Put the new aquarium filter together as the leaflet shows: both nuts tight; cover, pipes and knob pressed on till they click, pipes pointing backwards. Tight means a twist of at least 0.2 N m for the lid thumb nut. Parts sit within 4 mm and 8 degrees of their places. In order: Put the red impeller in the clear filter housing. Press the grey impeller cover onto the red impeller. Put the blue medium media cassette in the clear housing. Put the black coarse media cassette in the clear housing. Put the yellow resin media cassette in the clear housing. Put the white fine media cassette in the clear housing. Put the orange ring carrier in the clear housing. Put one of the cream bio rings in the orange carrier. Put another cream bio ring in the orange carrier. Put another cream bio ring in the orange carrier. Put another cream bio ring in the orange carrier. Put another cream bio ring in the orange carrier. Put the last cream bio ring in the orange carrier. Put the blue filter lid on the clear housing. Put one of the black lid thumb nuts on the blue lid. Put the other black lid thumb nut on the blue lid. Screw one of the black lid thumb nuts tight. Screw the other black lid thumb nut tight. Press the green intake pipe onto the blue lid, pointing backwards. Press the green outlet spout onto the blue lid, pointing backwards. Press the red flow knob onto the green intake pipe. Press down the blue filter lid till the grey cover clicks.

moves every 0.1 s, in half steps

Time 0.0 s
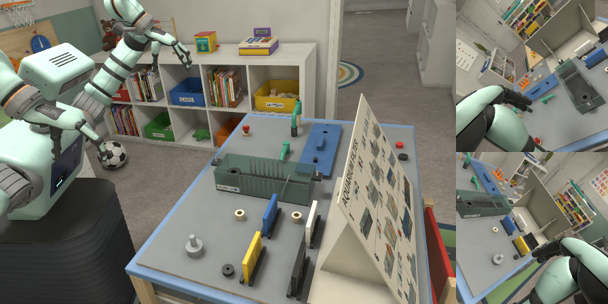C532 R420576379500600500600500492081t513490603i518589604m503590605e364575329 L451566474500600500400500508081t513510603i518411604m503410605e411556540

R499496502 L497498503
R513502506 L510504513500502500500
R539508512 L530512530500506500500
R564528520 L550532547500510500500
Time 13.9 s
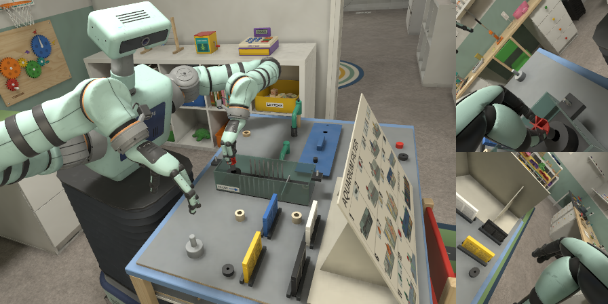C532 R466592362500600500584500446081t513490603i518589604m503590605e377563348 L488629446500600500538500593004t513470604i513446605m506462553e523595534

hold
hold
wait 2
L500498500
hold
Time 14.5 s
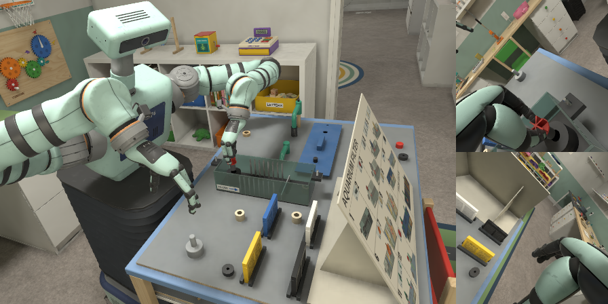C532 R466592361500600500584500446081t513490603i518589604m503590605e377563348 L488629445500600500538500593004t513470604i513446605m506462553e523595534

hold
L500498503
L500500503500500503500
L500500503499500504500
L502502504499500504500
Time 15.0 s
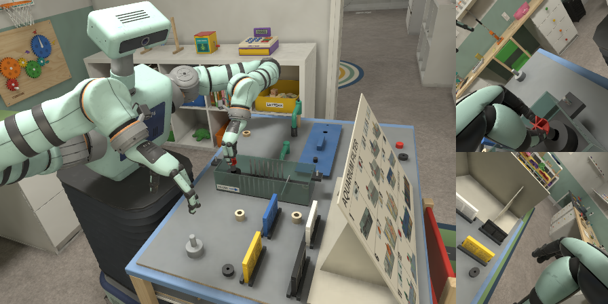C532 R466592361500600500584500446081t513490603i518589604m503590605e377563348 L488629446498600500538501593004t513470604i513446605m506462553e523596535

L502504504501500506500
L500506503
L499508502
L497508500
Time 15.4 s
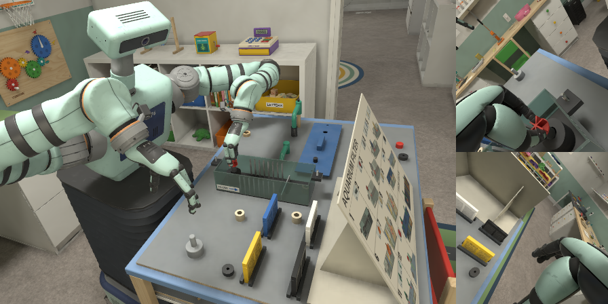C532 R466592361500600500584500446081t513490603i518589604m503590605e377563348 L489631446496600500538502593004t513470604i513446605m506462553e523597536

L497508500
L499508502
L499508502
L499508502
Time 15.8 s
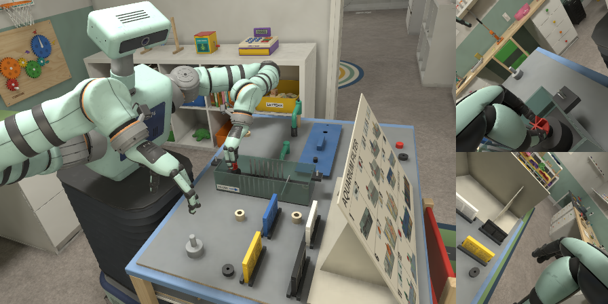C532 R466592361500600500584500446081t513490603i518589604m503590605e377563348 L488634446496600500538502593004t513470604i513446605m506462553e523599536

L499508502
L499508502
L499506502
L499506502
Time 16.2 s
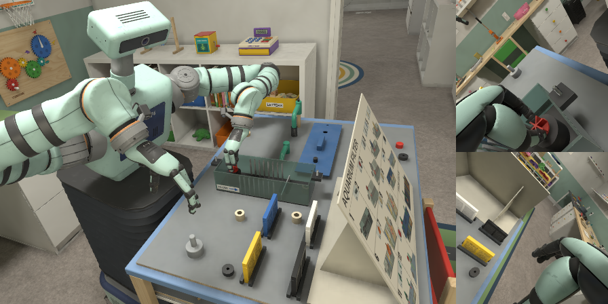C532 R466592362500600500584500446081t513490603i518589604m503590605e377563348 L488636446496600500538502593004t513470604i513446605m506462553e522600536

L499508502
hold
L499498502
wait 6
Rm500498500
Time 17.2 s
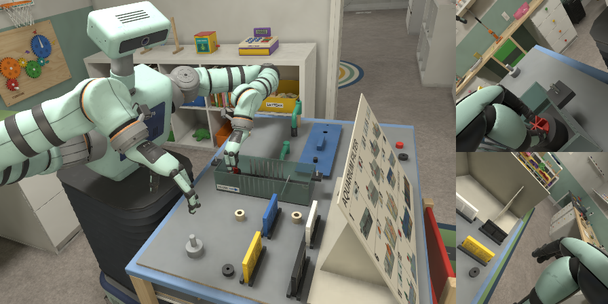C532 R466592362500600500584500446081t513490603i518589604m503590605e377563348 L488637446496600500538502593004t513470604i513446605m506462553e522601536

Ri498500500m500484499
Ri496500500m500463488
Ri496500500m501453468
Ri497500500m502464463
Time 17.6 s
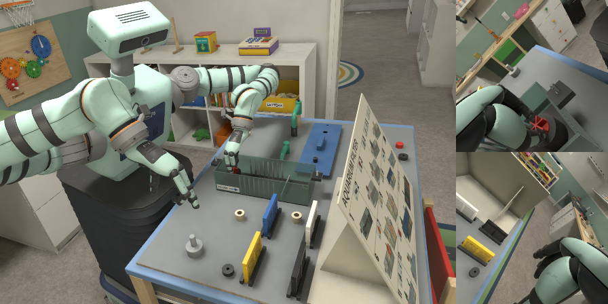C532 R466592361500600500584500446065t513490603i514589604m504546585e377563348 L488637446496600500538502593004t513470604i513446605m506462553e522601536

Rm501483472
hold
Rm500498494
Rm500500496
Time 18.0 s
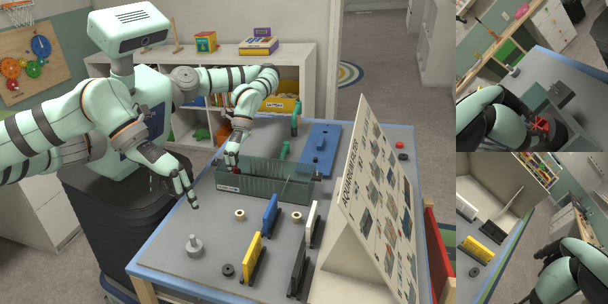C532 R466592361500600500584500446061t513489603i513589604m505536565e377563348 L488637446496600500538502593004t513470604i513446605m506462553e522601536

R498500506500490500500t500506501i500495501 L499496502t501493498i502508498m500500501
R497506513500472500500t500511501i500489501 Lt501501499i501502499m500502503
R496518520500454500500t500512501i500488501 L499494502t500509500i500496500m500501508
R497534526500438500500t500513500i500487500 L499494502t500511501i500495500m500499506
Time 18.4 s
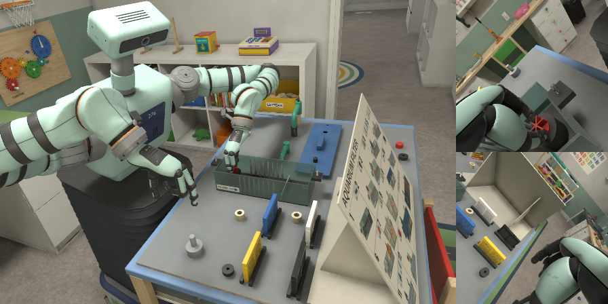C532 R465596365500600500595500470044t513501605i513577605m505537563e374565348 L488637446496600500538502593008t513474604i513444605m506464558e522601536

R497544529500430500500t500512500i500487500 L499494502t499511501i499494501
R496550530501428498500t500512500i500487500 Lt500506500m500501503
R496550530501426498500t500513500i500488500 L499482502t500502500i500499500m500501503
R496552530500428500500t500511500i500495500 L499462502
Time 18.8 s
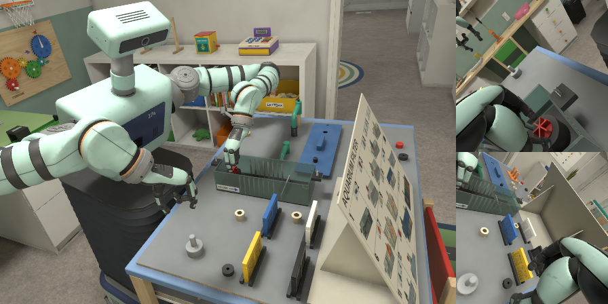C532 R465606370500600499598500518025t513513605i513564605m505537563e371569347 L489635446496600500537502593018t513482604i513440606m506464562e522600536

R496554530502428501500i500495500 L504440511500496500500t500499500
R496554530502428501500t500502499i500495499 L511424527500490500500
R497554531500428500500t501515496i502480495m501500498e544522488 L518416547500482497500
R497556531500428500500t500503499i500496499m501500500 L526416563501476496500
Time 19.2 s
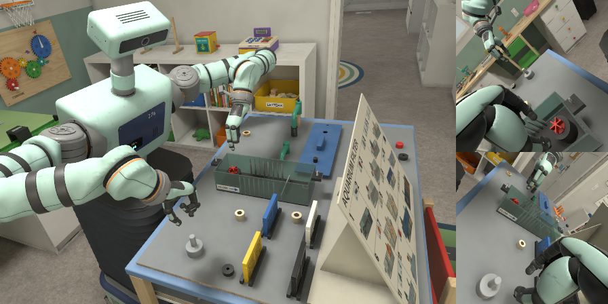C532 R464620377500600500569500572006t513525603i514550603m505537562e377574345 L492617453498600499528501596017t513481604i513440605m506463562e520588543

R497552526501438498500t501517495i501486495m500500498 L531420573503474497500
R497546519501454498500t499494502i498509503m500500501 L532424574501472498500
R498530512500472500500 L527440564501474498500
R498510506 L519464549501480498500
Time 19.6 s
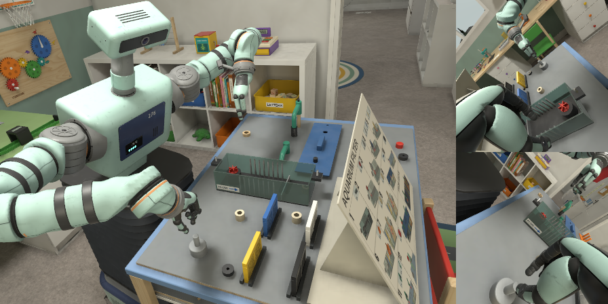C532 R464629381500600501544499590010t513524604i513555605m505537562e385579343 L498603468500600499508501600017t513481604i513440605m506463562e507574561

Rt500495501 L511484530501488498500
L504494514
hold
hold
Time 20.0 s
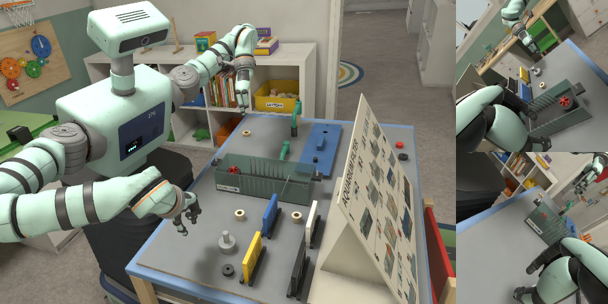C532 R464629381500600501544499590014t513521604i512557606m505537562e385579343 L500602470500600500505500600017t513481604i513440605m506463562e502571566

R502496501
R516486503498502499500
R536478504498506499500
R560484506500512500500
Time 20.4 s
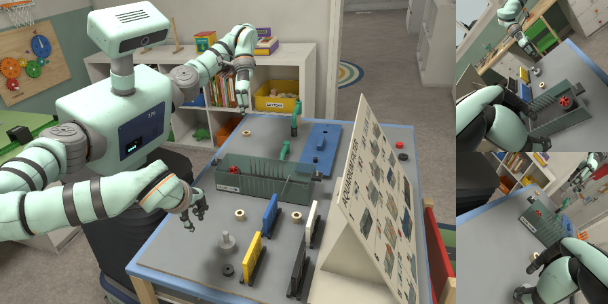C532 R468627381500600500546500589014t513521604i512557606m505537562e389579343 L499602471500600500505500600017t513481604i513440605m506463562e502571566

R577496507500516500500
R566508505498514499500
R542514506498508499500e540508505
R519508503498504499500e523504504
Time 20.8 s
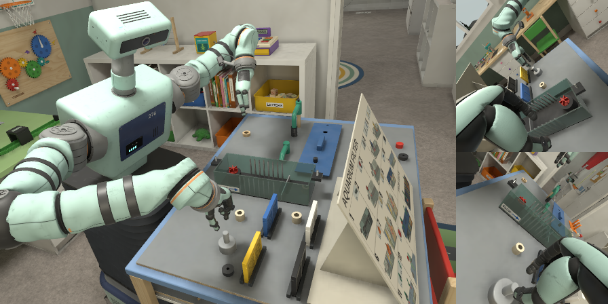C532 R483629383499600500554501584014t513521604i512557606m505537562e401581344 L500603470500600500505500600017t513481604i513440605m506463562e503571566

Re507502501
R497498500
hold
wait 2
R500514500501494498500
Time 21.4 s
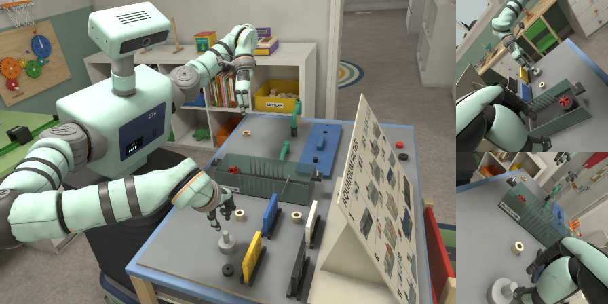C532 R483629382500600499555501584014t513521604i512557606m505537562e402581344 L500602471500600500505500600017t513481604i513440605m506463562e502571566

R503530497501490498500
R501540496
R500542500500498500500
R499534502
